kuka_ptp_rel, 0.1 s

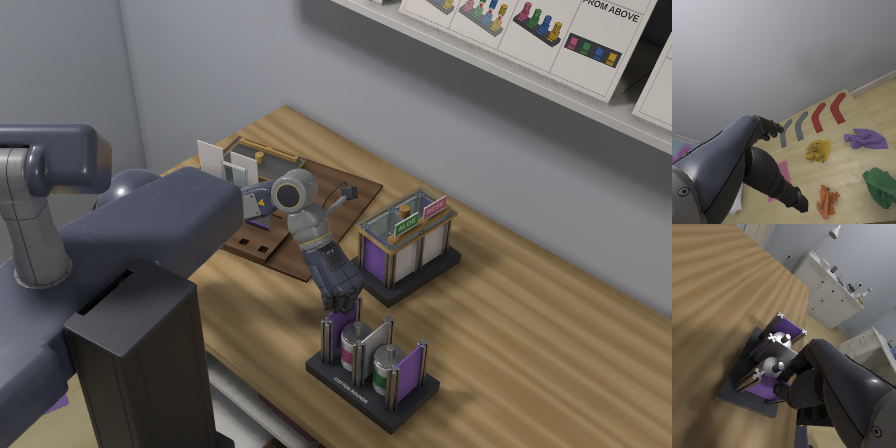R joints 52 53 77 114 -84 -86 39, -123 -463 140, -1 1 -100, -95 32 1, 0, tips 16 37 125, 17 50 125, 6 45 62, -10 43 56, -21 40 52. L joints -58 79 38 77 -59 -98 0, 544 -43 338, 0 0 -100, -100 0 0, 96, tips 15 12 123, 21 -106 124, 4 -106 125, -13 -107 122, -28 -104 102. Torso joints 578. Base. Camera -668 465 1292, 39 -64 -66, -85 -53 1

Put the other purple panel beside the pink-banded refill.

R: PTP_REL {A1 -0.57, A2 -0.60, A3 0.78, A4 -0.10, A5 0.57, A6 0.27, A7 0.63}
